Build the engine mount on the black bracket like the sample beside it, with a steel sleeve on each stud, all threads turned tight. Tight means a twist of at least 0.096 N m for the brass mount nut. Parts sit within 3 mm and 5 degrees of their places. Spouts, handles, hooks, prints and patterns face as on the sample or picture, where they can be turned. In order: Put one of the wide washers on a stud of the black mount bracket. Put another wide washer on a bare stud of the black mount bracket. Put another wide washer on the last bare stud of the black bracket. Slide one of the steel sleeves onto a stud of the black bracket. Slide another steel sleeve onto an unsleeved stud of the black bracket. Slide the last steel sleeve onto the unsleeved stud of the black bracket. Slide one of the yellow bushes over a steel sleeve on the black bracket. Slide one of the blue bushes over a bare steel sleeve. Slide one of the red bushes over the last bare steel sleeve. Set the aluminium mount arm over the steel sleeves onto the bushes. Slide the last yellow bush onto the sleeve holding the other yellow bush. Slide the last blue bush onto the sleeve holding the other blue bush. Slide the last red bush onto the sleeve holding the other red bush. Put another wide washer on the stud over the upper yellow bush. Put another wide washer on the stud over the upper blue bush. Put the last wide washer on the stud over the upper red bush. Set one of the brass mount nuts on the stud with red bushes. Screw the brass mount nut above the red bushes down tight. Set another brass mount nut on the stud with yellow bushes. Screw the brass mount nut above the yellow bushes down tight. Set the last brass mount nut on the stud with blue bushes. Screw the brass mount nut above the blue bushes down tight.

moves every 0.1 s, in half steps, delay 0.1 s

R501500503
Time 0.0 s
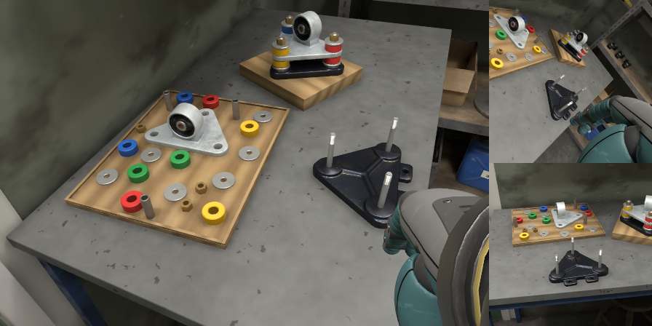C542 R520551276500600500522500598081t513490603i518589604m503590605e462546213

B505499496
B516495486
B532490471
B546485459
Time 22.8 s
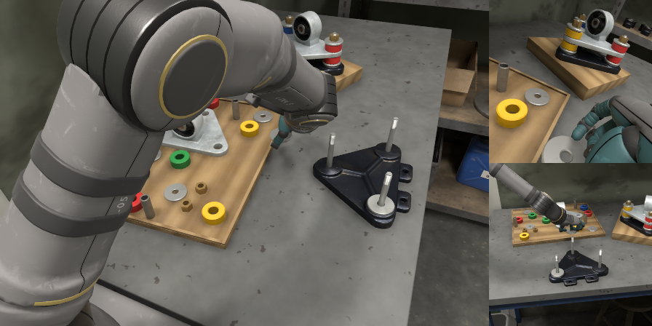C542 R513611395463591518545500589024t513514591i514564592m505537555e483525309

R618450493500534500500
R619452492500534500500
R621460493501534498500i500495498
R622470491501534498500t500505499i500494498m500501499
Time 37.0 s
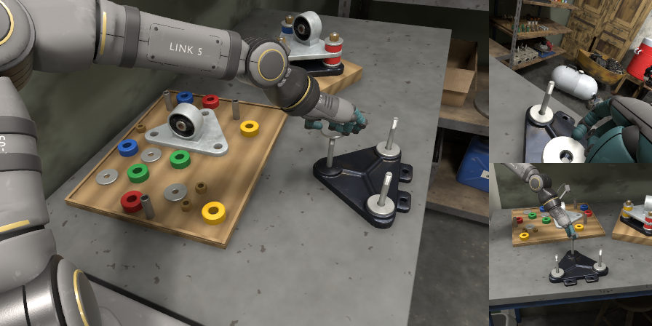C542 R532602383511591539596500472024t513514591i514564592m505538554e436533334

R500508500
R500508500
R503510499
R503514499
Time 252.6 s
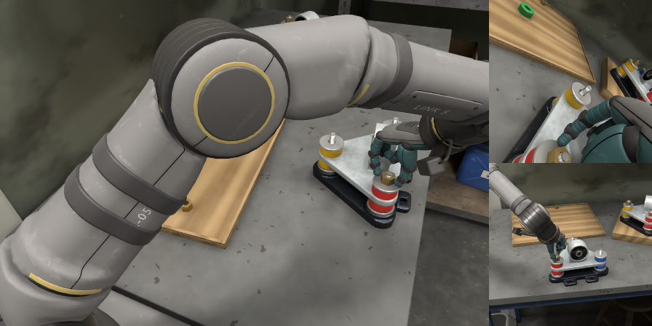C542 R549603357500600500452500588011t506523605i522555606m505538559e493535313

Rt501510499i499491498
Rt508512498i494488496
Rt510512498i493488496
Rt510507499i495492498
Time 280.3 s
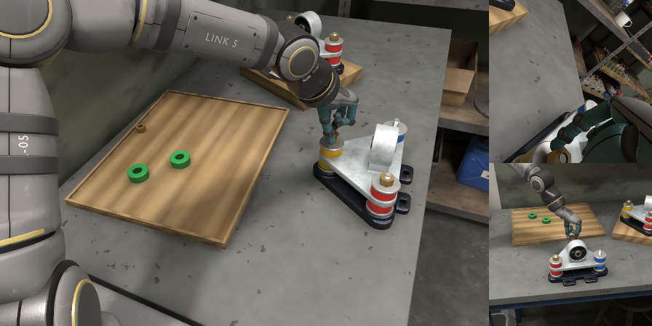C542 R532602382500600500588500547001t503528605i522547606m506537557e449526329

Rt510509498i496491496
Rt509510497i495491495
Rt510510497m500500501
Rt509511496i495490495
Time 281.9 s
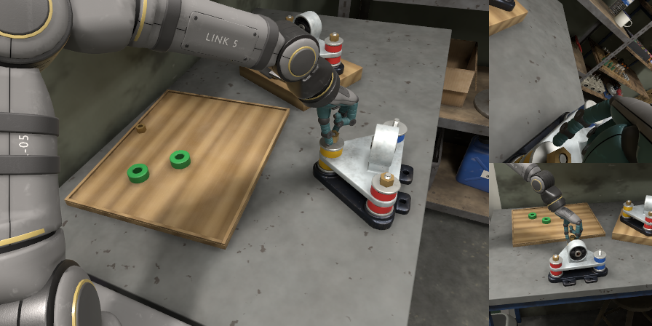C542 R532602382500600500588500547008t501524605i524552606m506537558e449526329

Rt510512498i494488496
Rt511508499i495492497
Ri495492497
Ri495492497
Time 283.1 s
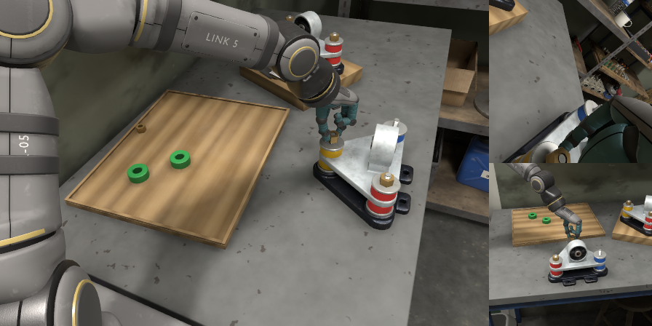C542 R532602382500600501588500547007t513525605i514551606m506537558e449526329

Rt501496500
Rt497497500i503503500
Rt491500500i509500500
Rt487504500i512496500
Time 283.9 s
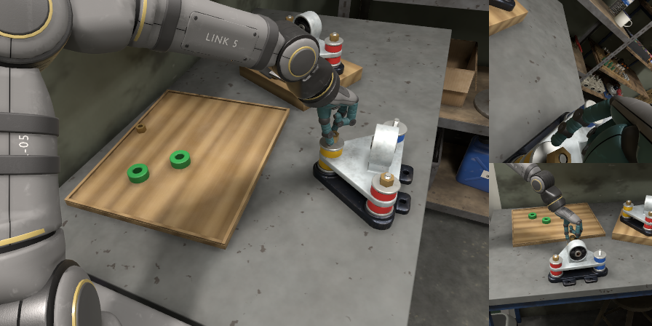C542 R532602382500600500588500547006t500526604i526550605m506537558e449526329

Rt511508499i494491497
hold
Rt511508498
Ri496491496
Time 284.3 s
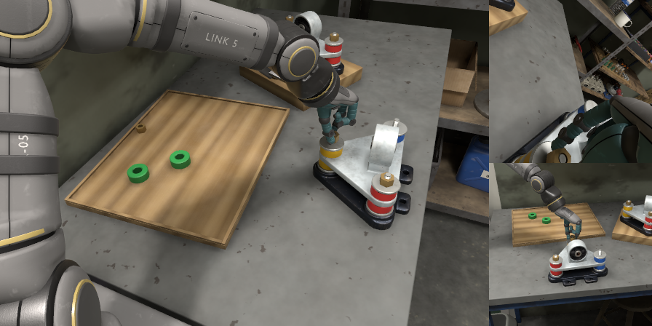C542 R532602382500600501588500547002t504527605i522547606m506537558e449526329

Rt510510497i496491496
Ri495491496
Rt509511496
Rt509512496i496489496
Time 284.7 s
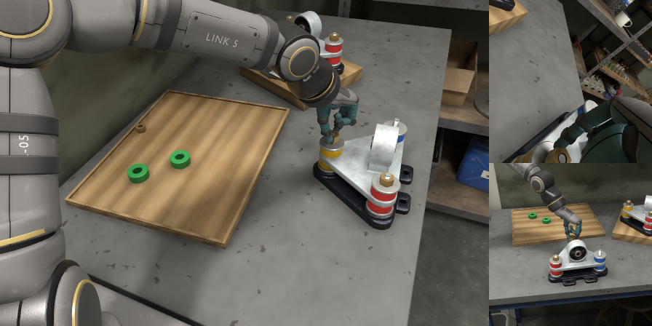C542 R532602382500600501588500547005t508526605i519549606m506537558e449526329

Rt508513496
Rt504500500i497501500
Rt502497500i498503500
Rt501496500i499505500
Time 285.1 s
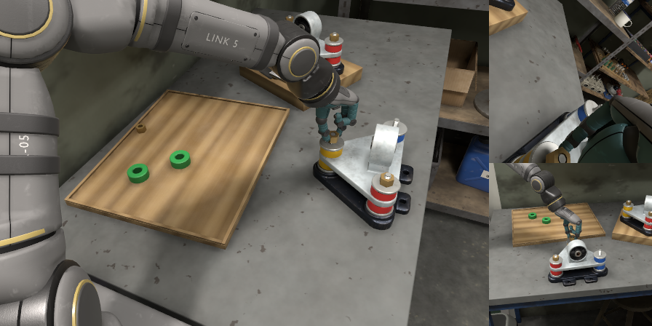C542 R532602382500600501588500547008t513524605i513551606m506537558e449526329

Rt499497499i501503499
Rt493499499i506501499
Rt488502500i511498500
Rt487505500i512495500
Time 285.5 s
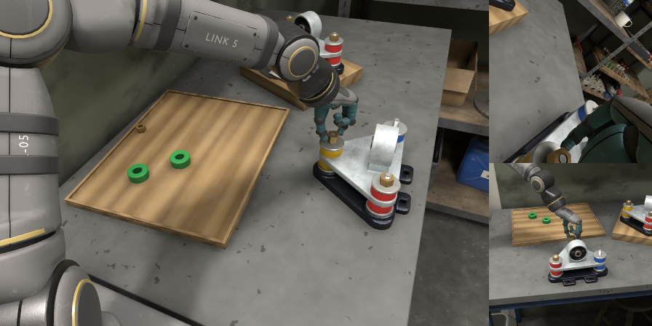C542 R532602382500600500588500547013t512521604i514555605m506537558e449526329

Rt492507500i507494500
Rt501510499i500491498
Rt508512499i495488497
Rt510512498i494488496
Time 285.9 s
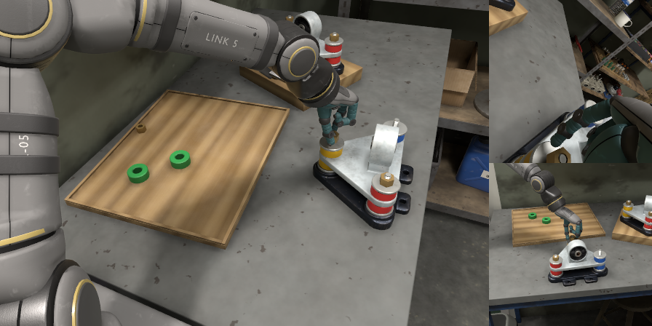C542 R532602382500600500588500547004t501527604i525549605m506537558e449526329

R502500501t510508499i495492497
Rt510507499
Rt510508498
Rt510509497i495492496
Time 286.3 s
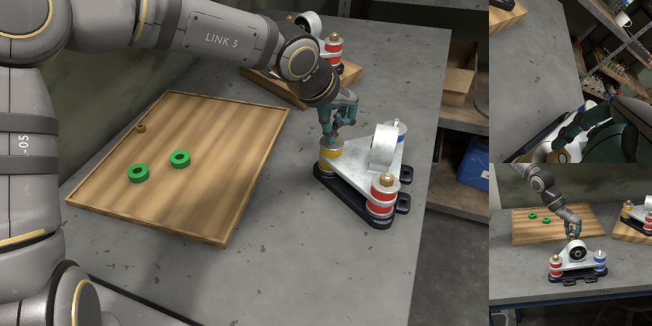C542 R532602382500600501588500547002t504528605i522547605m506537558e449526329

Rt511510497i495491496
Rt511511496i495491496
hold
Rt508513496i498489496
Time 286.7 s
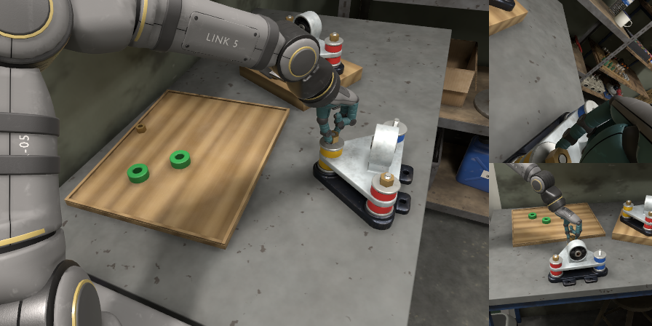C542 R532602382500600501588500547006t509525605i517550605m506537558e449526329

R500500500
Rt503499500i498503500
Rt502496500i499505500
Rt500496500
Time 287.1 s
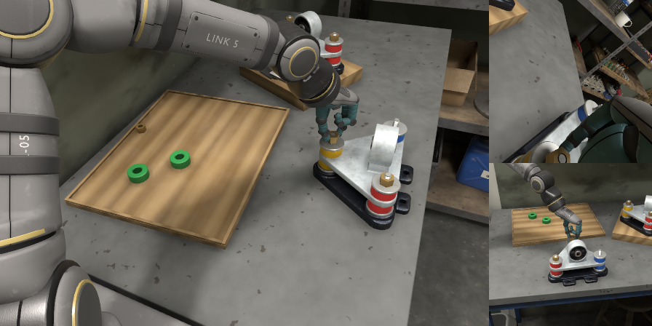C542 R533602382500600501588500547008t513524605i513551605m506537558e449526329

Rt496497500i504503500
Rt490501500i509499500
Rt487505500i512496500
Rt489507500i509494500
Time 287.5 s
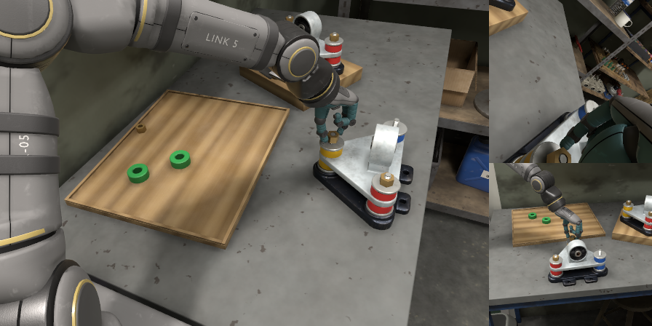C542 R532602383500600500588500547013t510521605i517555605m506537558e449526329

Rt497508499i503492499
Rt505511499i496489498
Rt510512498i494487496
Rt511508499i495491497
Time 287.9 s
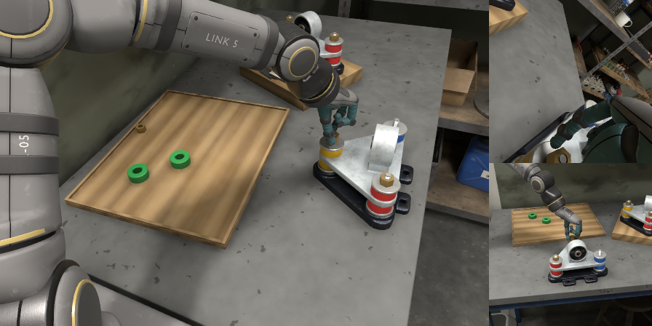C542 R532602382500600500588500547002t502528605i524547605m506537558e449526329

hold
Rt510508498i495492496
Rt510509497i495492496
Rt510510497i495491496
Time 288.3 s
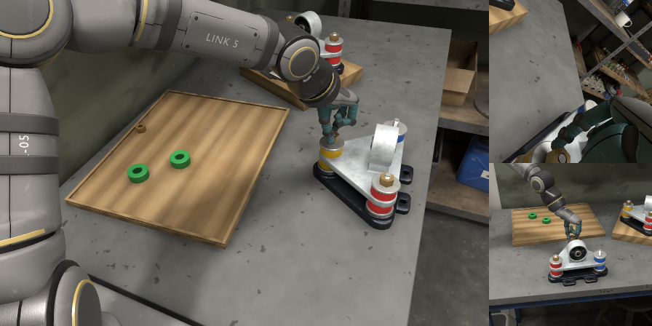C542 R532602382500600501588500547003t505527605i522547605m506537558e449526329

Rt510511496i495491496
R500500500t510512496i496490496
Ri497489496
hold
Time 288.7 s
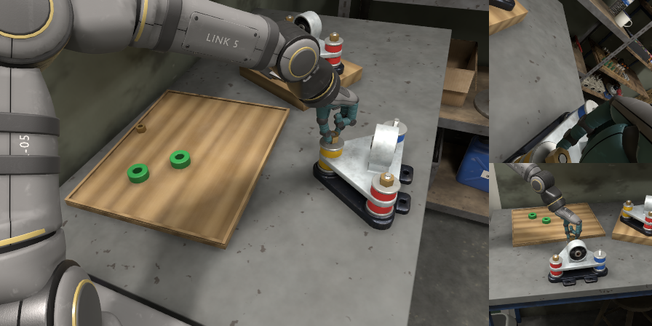C542 R532602382500600501588500547007t510525605i516550605m506537558e449526329

Rt503500500i499501500
Rt502496500i499504500
Rt501496500i499505500
Rt498497500i502503500
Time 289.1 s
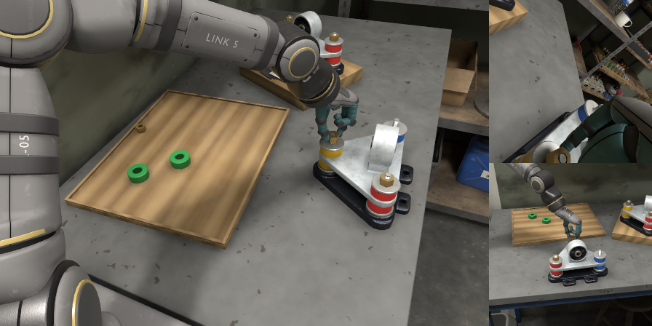C542 R532602382500600501588500547009t513523605i513553606m506537558e449526329

Rt491499500i507501500
Rt487503500i512497500
Rt487506500i511494500
Rt494508499i506493499
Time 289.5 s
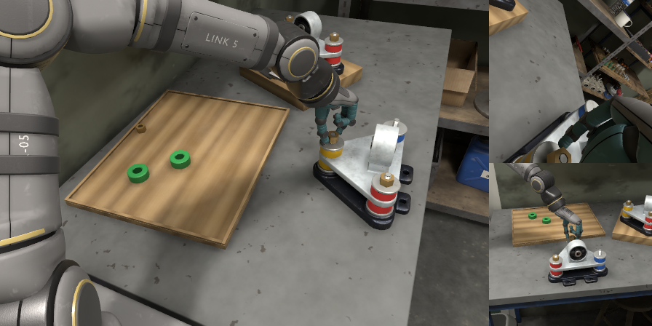C542 R532602382500600500588500547013t507521605i519555606m506537558e449526329

Rt503510499i499490498
Rt509513498i494488496
Rt511508499i494490497
hold
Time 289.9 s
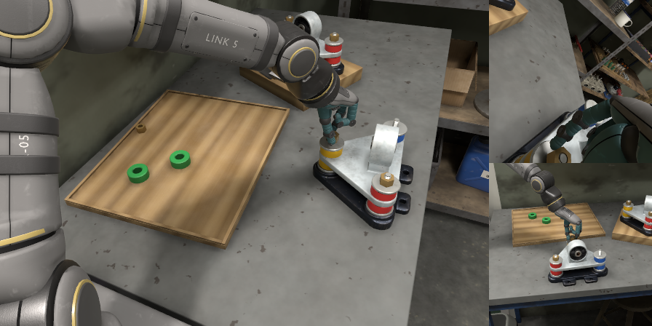C542 R532602382500600500588500547001t502529604i524546605m506537558e449526329

Rt510507499
Rt510509498i496491497
Rt510510497i495491496
Ri494491496
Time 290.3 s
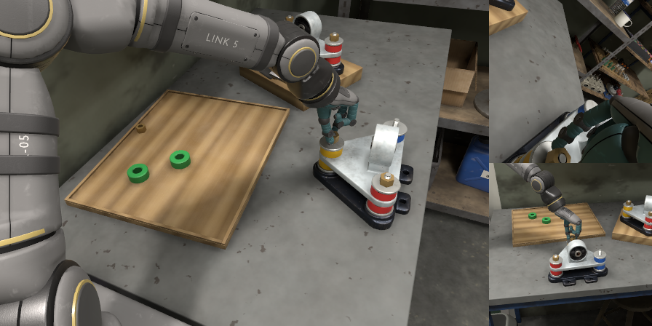C542 R532602382500600501588500547003t505527605i522548606m506537558e449526329

Rt510511496
Rt509512496i496489496
Rt508513496
Rt503500500i498501500
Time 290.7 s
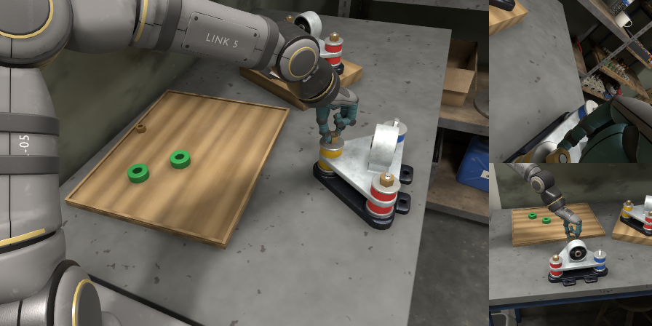C542 R532602382500600501588500547007t511525605i515551606m506537558e449526329

Rt502498500i500503500
Rt501496499i499505499
Rt499496499i500503499
Rt494498500i505502500
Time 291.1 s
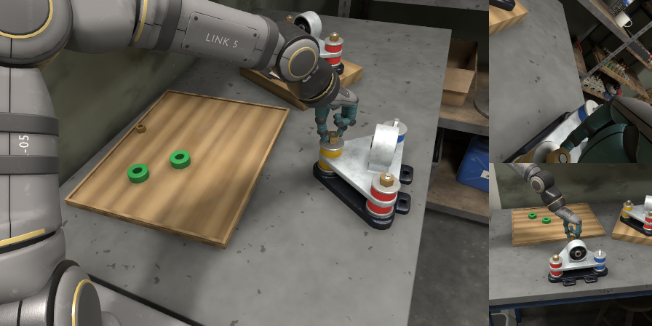C542 R532602382500600501588500547010t514523605i513554606m506537558e449526329

Rt489502500i511498500
Rt487505500i512495500
Rt491507500i508493500
Rt499509500i501492499
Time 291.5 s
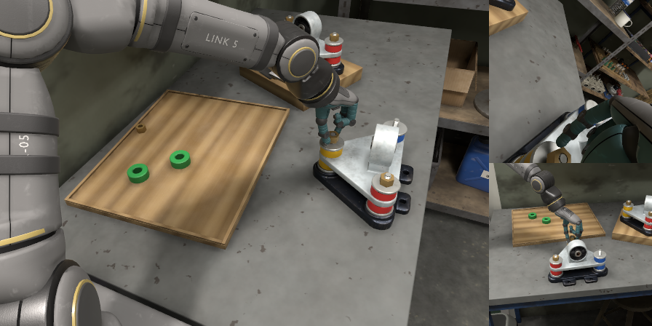C542 R532602382500600500588500547011t505522605i522554605m506537558e449526329

Rt507512499i496489498
Rt510513498i494487496
Rt510508499i495491497
R502500501t510507499
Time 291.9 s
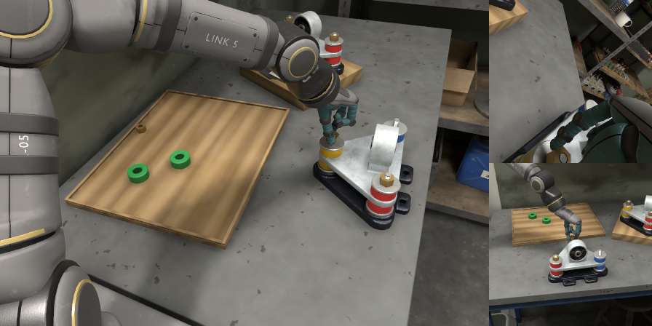C542 R532602382500600500588500547000t503529605i523546605m506537558e449526329

Rt511507498i495492496
Ri495492496
Rt511510497i495491496
Rt510511496i495491496
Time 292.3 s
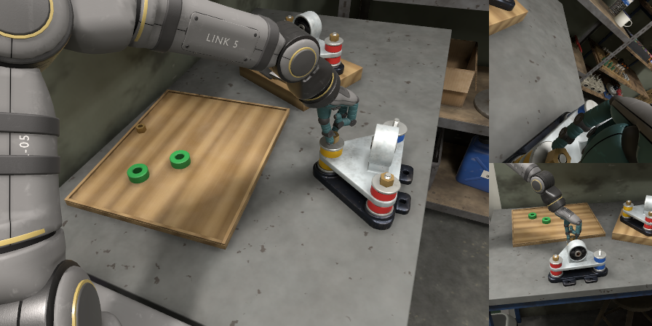C542 R532602382500600501588500547004t506526605i521548605m506537558e449526329

Ri496490496
Rt508513496
Rt507513496
R500500500t503499500i498502500
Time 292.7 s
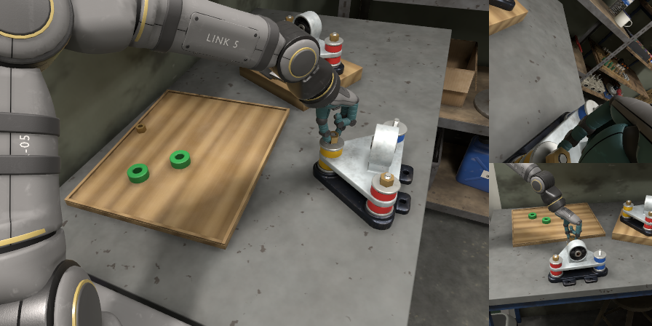C542 R532603382500600501588500547007t511524605i515550606m506537558e449526329

Rt502496500i498505500
hold
Rt497497500i503503500
Rt491500500i508500500
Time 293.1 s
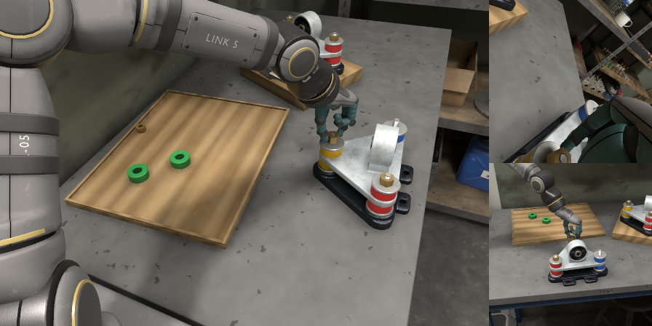C542 R532603383500600501588500547012t514522605i513554606m506537558e449526329

Rt487504500i512496500
Rt488506500i511495500
Rt496508499i505493499
Rt504511499i498490498
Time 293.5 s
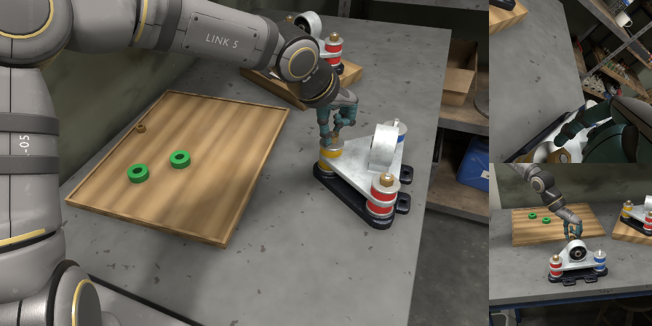C542 R532603383500600500588500547009t502523605i524552606m506537558e449526329

Rt509513498i493487496
Rt511508499i494490497
hold
Rt510508498
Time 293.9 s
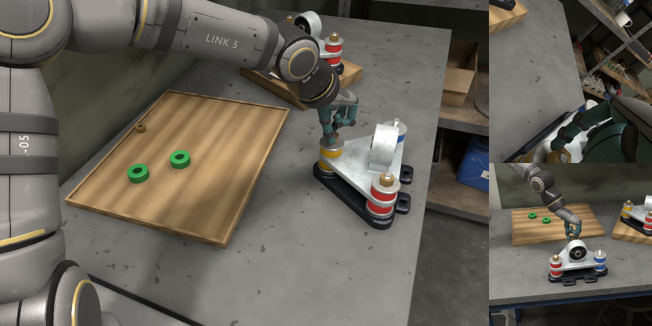C542 R532603382500600500588500547001t503528605i523546605m506537558e449526329

Rt510509497i495492496
Rt510510497
Rt510511497i494491496
Rt510512496
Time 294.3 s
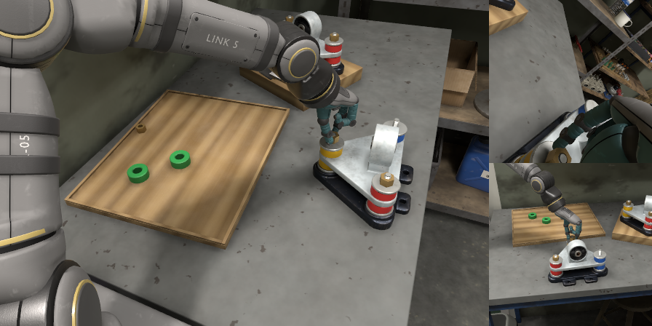C542 R532603382500600501588500547005t507526605i520549606m506537558e449526329

Ri497489496
hold
Rt503500500i498501500
R500500500t502497500i498504500
